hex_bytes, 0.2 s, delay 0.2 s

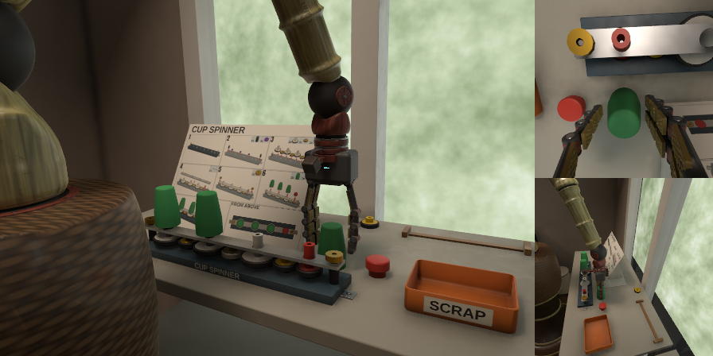R 117 285 718, 1 100 0, -85 0 53, 68. Camera 338, -1 21 98, 100 4 0

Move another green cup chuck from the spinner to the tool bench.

81E85D5C28008008007B5
